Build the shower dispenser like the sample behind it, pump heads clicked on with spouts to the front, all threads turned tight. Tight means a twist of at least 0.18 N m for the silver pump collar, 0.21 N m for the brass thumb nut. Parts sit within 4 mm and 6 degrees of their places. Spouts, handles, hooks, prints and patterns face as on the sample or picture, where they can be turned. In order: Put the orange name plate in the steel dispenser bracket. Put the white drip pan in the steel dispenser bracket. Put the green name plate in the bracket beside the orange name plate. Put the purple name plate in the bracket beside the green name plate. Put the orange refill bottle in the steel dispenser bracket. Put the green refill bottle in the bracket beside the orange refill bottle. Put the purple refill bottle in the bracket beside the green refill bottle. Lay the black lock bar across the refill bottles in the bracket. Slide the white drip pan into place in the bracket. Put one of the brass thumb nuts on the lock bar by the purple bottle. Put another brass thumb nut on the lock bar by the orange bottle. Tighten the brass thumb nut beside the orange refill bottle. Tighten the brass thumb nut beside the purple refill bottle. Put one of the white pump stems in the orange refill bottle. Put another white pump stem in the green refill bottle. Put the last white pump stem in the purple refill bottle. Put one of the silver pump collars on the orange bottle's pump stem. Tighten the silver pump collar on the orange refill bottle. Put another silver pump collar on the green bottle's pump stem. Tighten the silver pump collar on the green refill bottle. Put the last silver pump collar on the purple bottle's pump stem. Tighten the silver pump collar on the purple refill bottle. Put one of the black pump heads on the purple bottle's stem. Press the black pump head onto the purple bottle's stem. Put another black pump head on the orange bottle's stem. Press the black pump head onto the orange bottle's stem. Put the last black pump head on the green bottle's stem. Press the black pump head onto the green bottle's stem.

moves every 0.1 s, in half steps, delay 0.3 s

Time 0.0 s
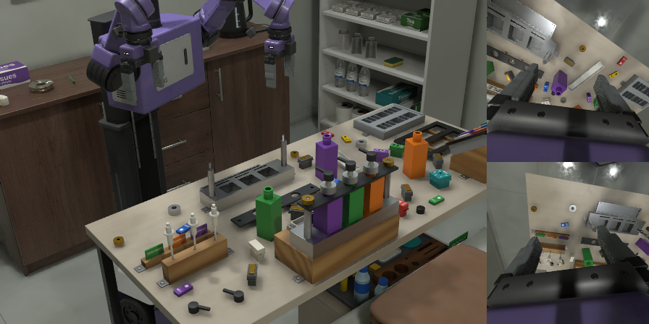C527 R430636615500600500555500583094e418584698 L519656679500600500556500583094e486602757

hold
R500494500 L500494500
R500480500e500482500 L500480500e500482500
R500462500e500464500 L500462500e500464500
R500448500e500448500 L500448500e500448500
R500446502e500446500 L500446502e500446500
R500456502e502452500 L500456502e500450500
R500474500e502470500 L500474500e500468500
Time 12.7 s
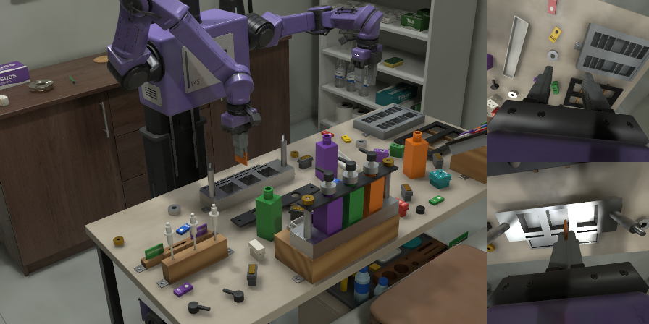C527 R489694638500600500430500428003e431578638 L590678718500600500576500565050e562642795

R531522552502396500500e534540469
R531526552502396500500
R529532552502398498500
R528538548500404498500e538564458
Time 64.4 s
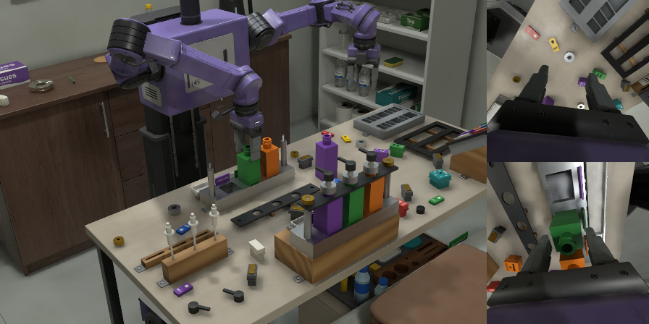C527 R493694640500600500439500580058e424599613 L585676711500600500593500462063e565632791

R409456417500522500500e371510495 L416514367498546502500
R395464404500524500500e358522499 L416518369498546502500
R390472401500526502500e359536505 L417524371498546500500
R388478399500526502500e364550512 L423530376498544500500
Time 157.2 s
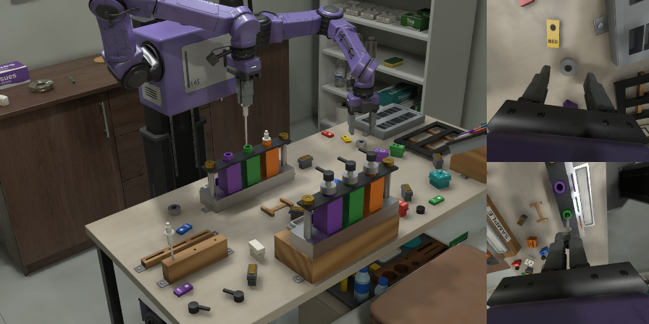C527 R493657640500600500445500584012e413578631 L586713705500600500599500512057e568641785

R500574500
R500574500
R498572500
R498568500
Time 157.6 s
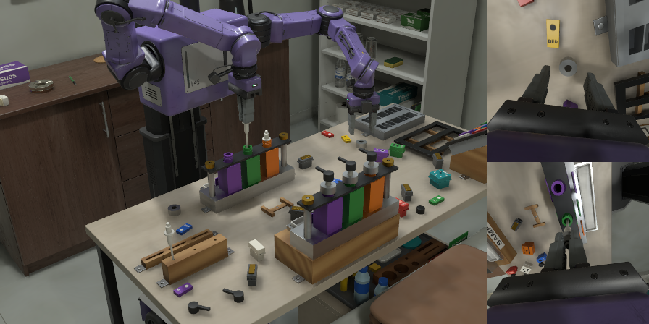C527 R493670640500600500445500584012e417581628 L586713705500600500599500512057e568641785

R500552500
R500536500
R500522500
R498516502
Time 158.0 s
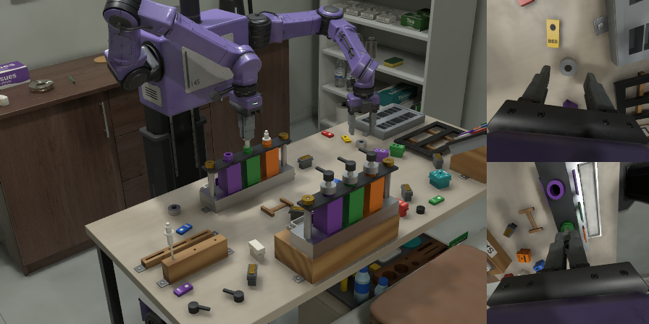C527 R493683639500600500445500584012e422584626 L586713705500600500599500512057e568641785

R498510502
R500504500
hold
hold
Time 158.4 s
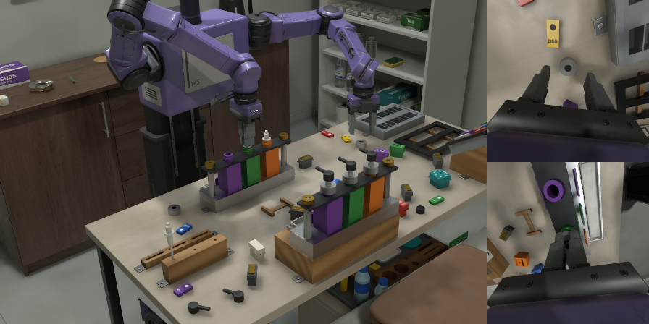C527 R493687640500600500445500584012e425585626 L586713705500600500599500512057e568641785

hold
R500500500500500500522
hold
hold
hold
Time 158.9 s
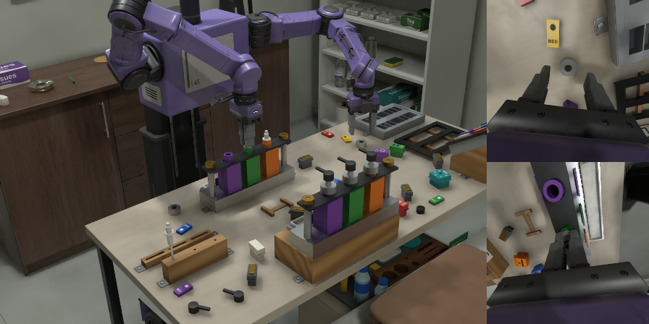C527 R493688640500600500445500584012e425585625 L586713705500600500599500512057e568641785

R498496500
R498480500e488498498
R498462500e478494500
R497450493
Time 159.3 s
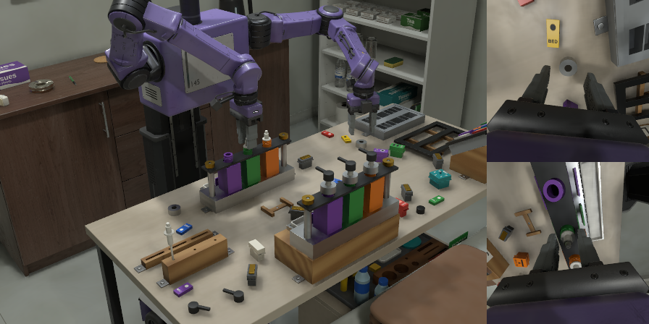C527 R493688640500600500445500584034e425585625 L586713705500600500599500512057e568641785

R491450482500502500500
R476456451500508500500
R462464418500512500500
R449474389500516500500
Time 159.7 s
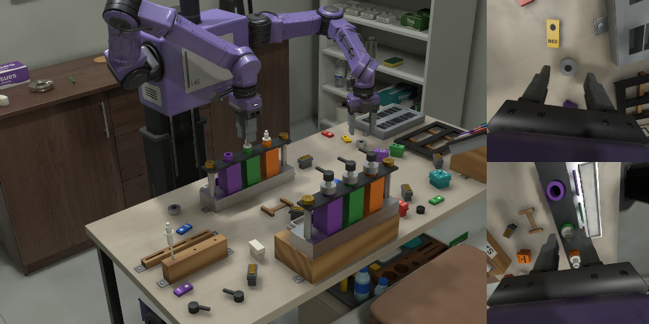C527 R493681639500600500445500584034e422584625 L586714705500600500599500512057e568641785

R439482373500516500500e421524474
R437490365500518502500e426532473
R435494362500518502500e434534474
R435498362500520502500e443534478
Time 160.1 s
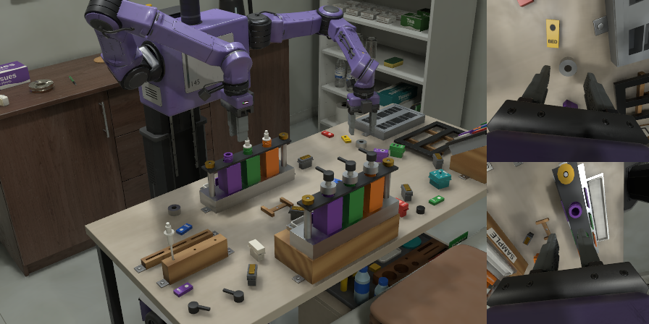C527 R486675625501600500451500587034e412584624 L586713705500600500599500512057e568641785

R435500362498518502500e451532481
R435504362498518502500e461534481
R435506362498518502500
R435510362498520500500
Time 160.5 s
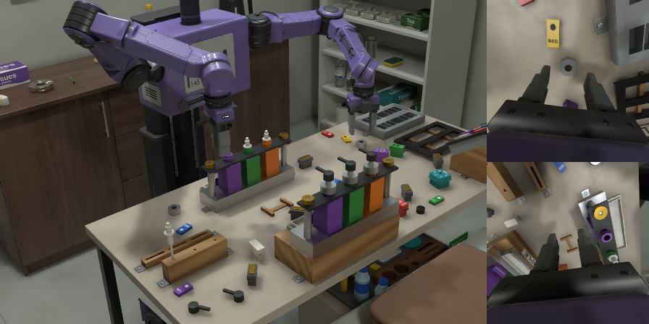C527 R475674601500600501461499592034e399590619 L586713705500600500599500512057e568641785

R435512362498520500500
R433514362498520502500
R435516362500518502500e509538473
R438520367498518502500e517542471
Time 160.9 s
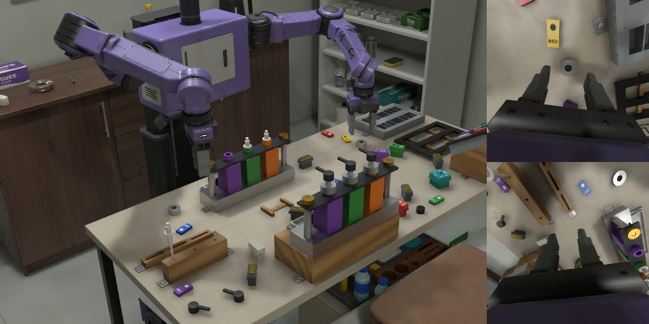C527 R464675577501600501472500596034e393596616 L586713705500600500599500512057e568641785

R443524378498516500500e524544468
R454526404498514502500e525536476
R469526434
R486518465
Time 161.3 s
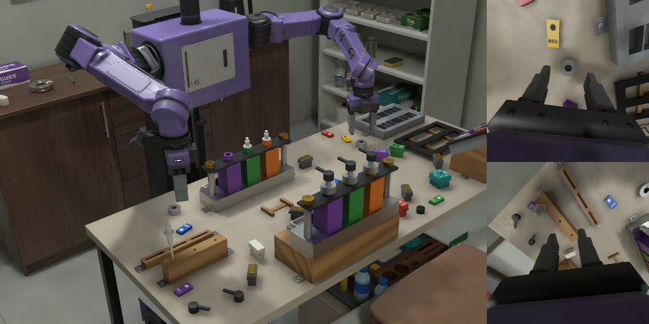C527 R453678554500600501483499599034e394603611 L586713705500600500599500512057e568641785

R495510485498502500500
R499502496
hold
hold
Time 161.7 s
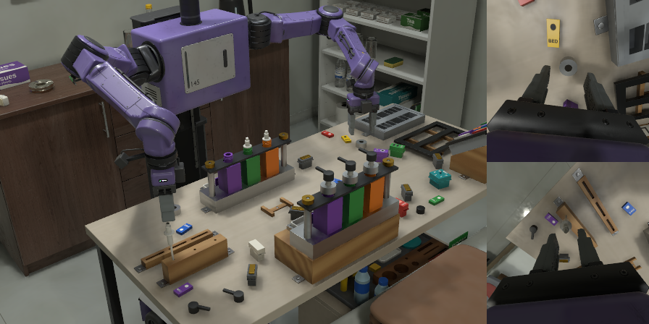C527 R448682543500600501488499599034e398608608 L586713705500600500599500512057e568641785

R498520500
R496542499
R494558499
R496554499
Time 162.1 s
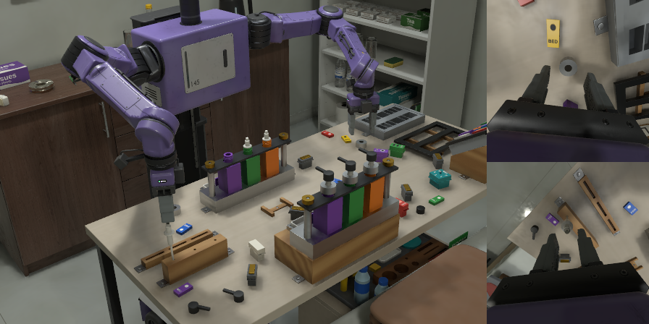C527 R448682543500600500488500599034e398608607 L586713705500600500599500512057e568641785

R498536500
hold
hold
R500500500
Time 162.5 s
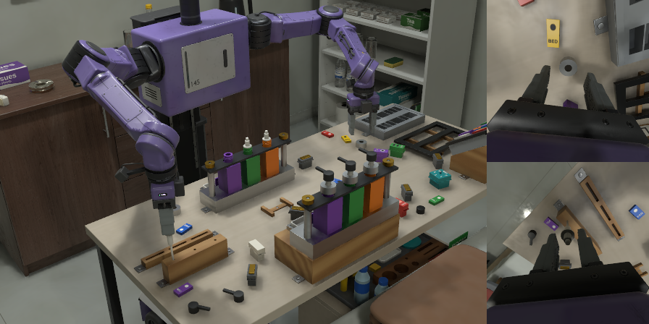C527 R447691542500600500488500599034e398611606 L586713705500600500599500512057e568641785

hold
R500500500500500500466
hold
hold
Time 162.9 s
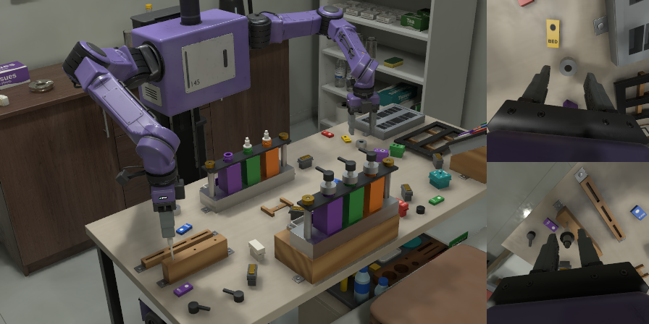C527 R447692542500600500488500599034e398612606 L586713705500600500599500512057e568641785

hold
R500496500
R500480500
R500460500
R500442500
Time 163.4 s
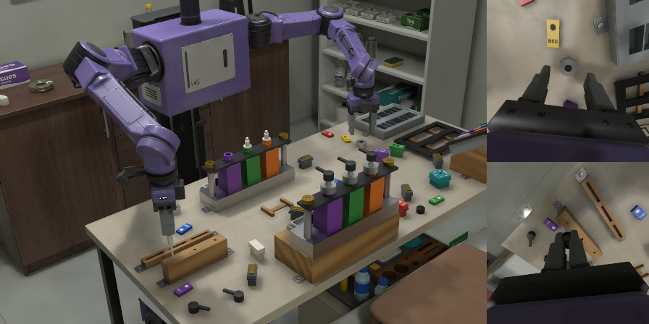C527 R447692542500600500488500599012e398612606 L586713705500600500599500512057e568641785

R500436502
R500436502
R504438511
R512442535500496500500e483472517
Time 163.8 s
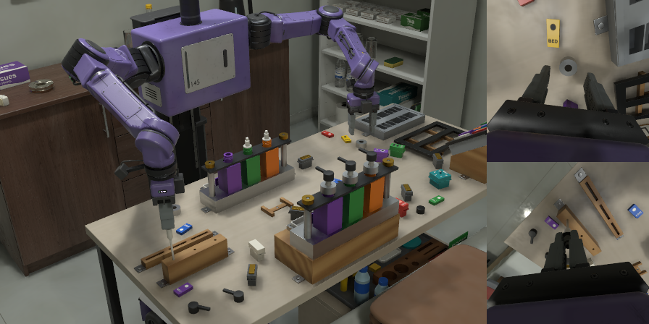C527 R447687542500600500488500599012e398610607 L586713705500600500599500512057e568641785

R525444565500494500500e471466523 L500500500
R537444600500490500500e464460532
R545444624502488500500e465456538
R551446637502488500500e471454539
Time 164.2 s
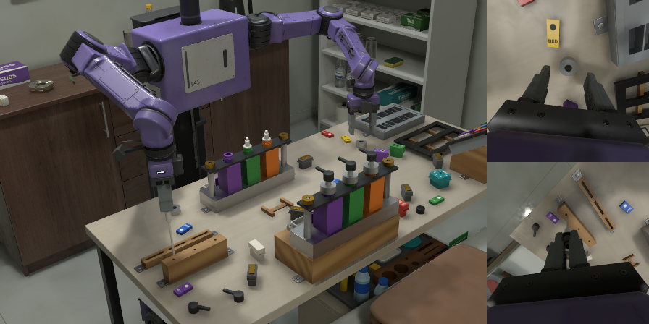C527 R448676544500600500488500599012e397605609 L586713705500600500599500512057e568641785

R554448642502486500500e479454539
R554454642502486500500e487456538
R554456644502486500500e497458538
R554460644502488500500e505458540
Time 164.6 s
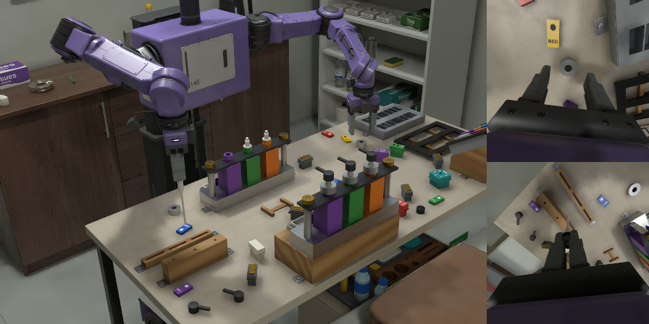C527 R455666563500600499481501598012e390598616 L586714705500600500599500512057e568641785

R553462646502488500500e507466530
R555466646502486500500e508488510
R555468646502486500500e512506488
R552476641502486500500e522512480
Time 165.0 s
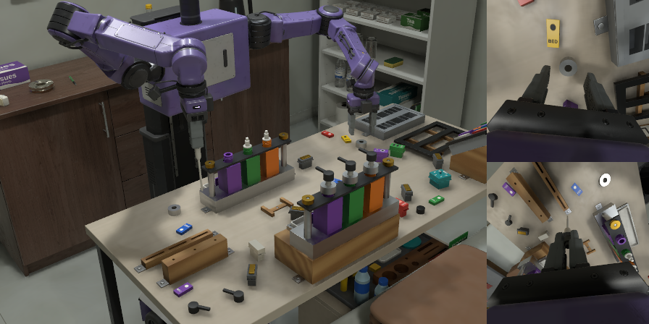C527 R464658588500600499474501596012e389590623 L586714705500600500599500512057e568641785

R550482631502488498500e532498490
R540498605502490498500e535488500
R529508576e530486505
R515512543502496500500
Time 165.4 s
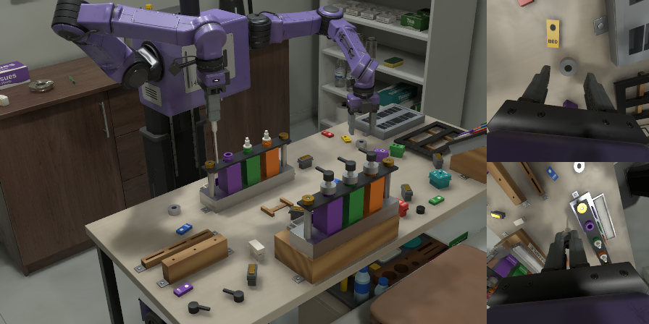C527 R474652613499600499466501594012e391588623 L586713705500600500599500512057e568641785

hold
hold
hold
hold
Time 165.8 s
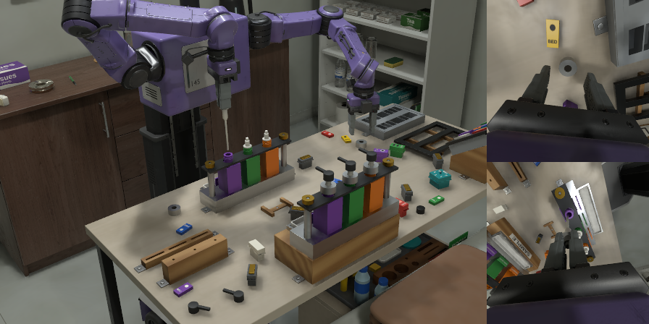C527 R479653628500600499462500592012e396586623 L586714705500600500599500512057e568641785

R502520500
R502542500
R500564498
R500570498
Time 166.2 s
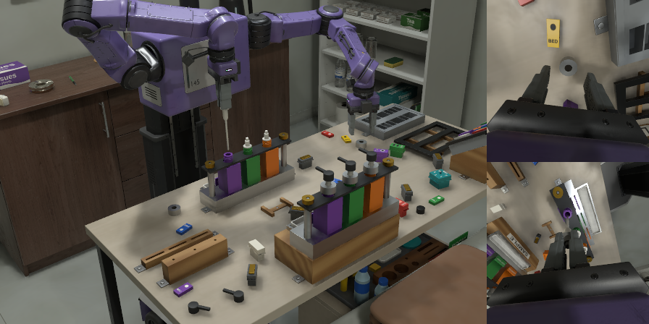C527 R479653629500600500461500592012e397586623 L586713705500600500599500512057e568641785

R500574500e512522476
R500574502
R498574502
R498574500
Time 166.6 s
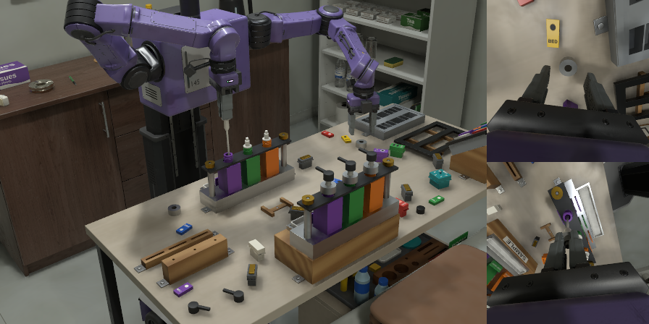C527 R480662629499600500461500592012e398588621 L586714705500600500599500512057e568641785

R500572500
R500568500
R500552500e515520482
R500536500e508516487
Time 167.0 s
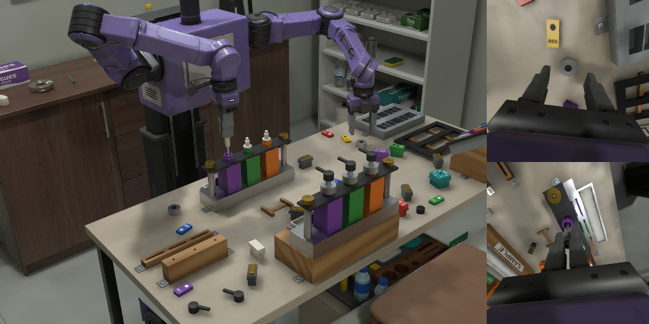C527 R479675629499600500461500592012e402592617 L586713705500600500599500512057e568641785

R500522500
R500516500
R500510500
hold
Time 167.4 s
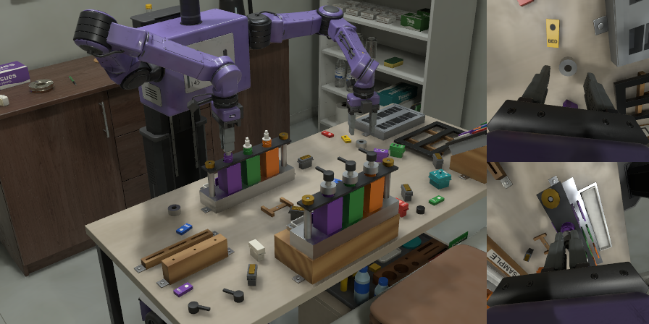C527 R480685629499600500461500592012e405595614 L586714705500600500599500512057e568641785

hold
hold
L500514500
L502530500
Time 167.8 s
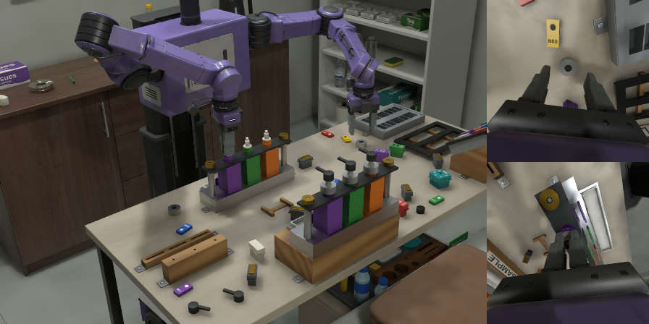C527 R480688629500600500461500592012e406595614 L586713705500600500599500512057e568641785

L502546500
L502550500
L500548500
L498540500
L500524500
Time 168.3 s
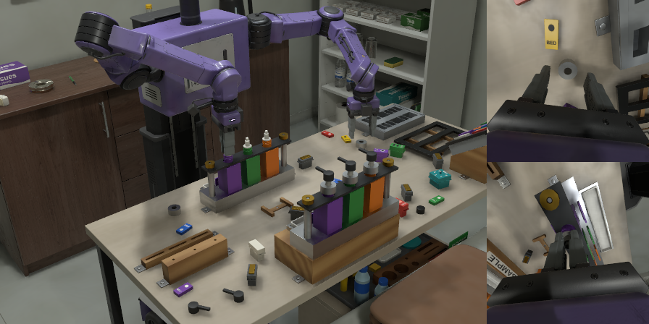C527 R480688629500600500461500592012e406595614 L587718705500600500599500512057e569642785

hold
L500504500
hold
hold
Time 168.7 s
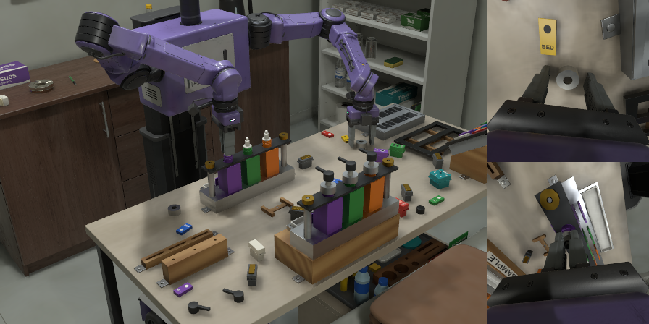C527 R480688629500600500461500592012e406595614 L586725705500600500599500512057e569643783

L500498500500500500460
L500498500500500500460
L500498500500500500460
L500500500500500500490
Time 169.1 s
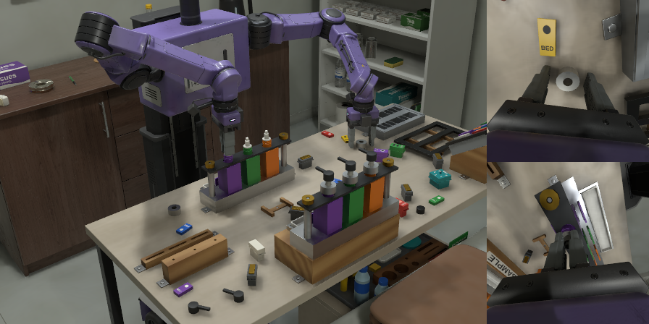C527 R480688629500600500461500592012e406595614 L587726705500600500599500512057e569643783

L500500500500500500490
L500500500500500500490
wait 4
R498500500500500500538
hold
hold
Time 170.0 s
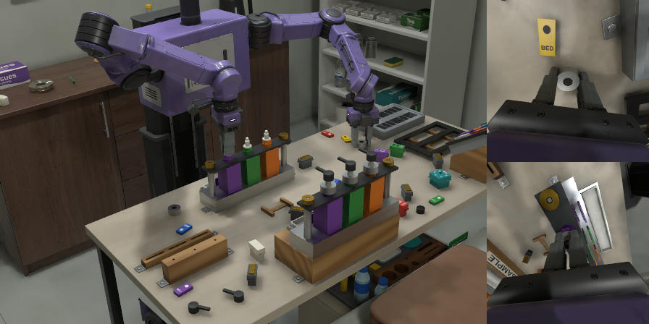C527 R480688629500600500461500592012e406595614 L587725705500600500599500512034e569643783

hold
R500490500 L500488500
R500472500 L500466500
R496454497 L493436495500496500500
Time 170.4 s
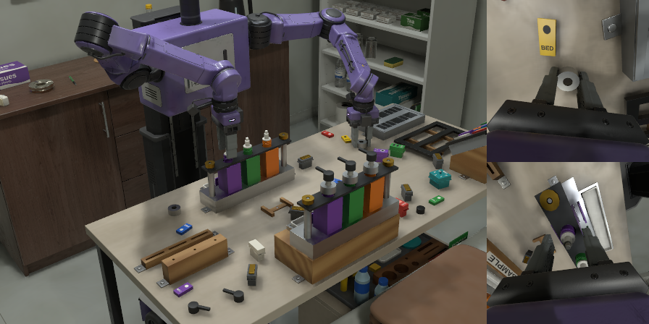C527 R479688629500600500461500592050e406596614 L587725705500600500599500512034e569643783

R489448492500502500500 L476412486500490500500
R472452475500504500500 L455400470500478500500
R446462448500508500500e420518502 L433400454500468500500
R420470423500512500500 L415406440500458502500
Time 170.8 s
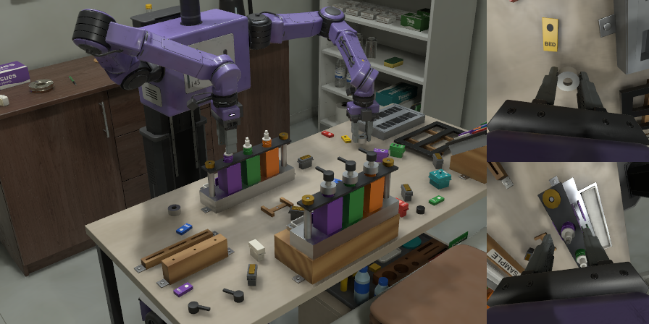C527 R479683628500600500461500592050e404594615 L586719705500600500599500514034e569642784

R403478407500516500500 L404414434502454502500e524486447
R394484400500516500500e375582504 L399422429502450502500e524486431
R392490399500516500500e378620499 L399428429500450500500
R390496397500516502500e393648497 L399432429500448500500
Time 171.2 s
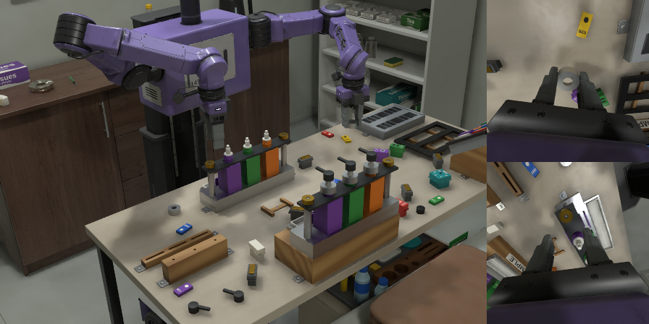C527 R470676619500600500466500594050e392596616 L575702697500600499594500533034e570639782

R391502395500516502500e411652507 L395436426500446500500
R391508395499518504500e432638514 L393440426500446502500
R394514400497518504500 L393444426500446502500
R407520416497514504500 L393446426500446502500
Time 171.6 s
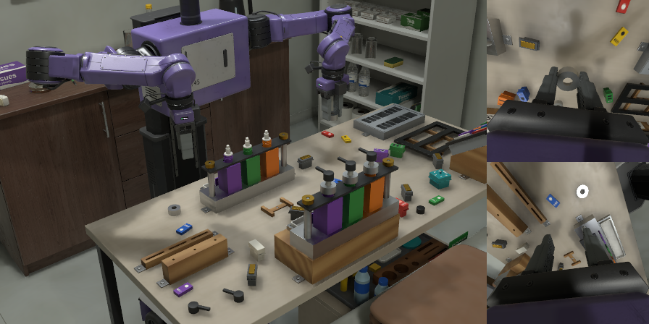C527 R451674602501600501475500597050e370615616 L557689685501600500580500560034e574636769

R432524439498510502500 L393448426500444500500e480438385
R458524462500506502500 L391450426498444500500e468438385
L390454423498444502500e457440389
L392458424498444502500e448440393
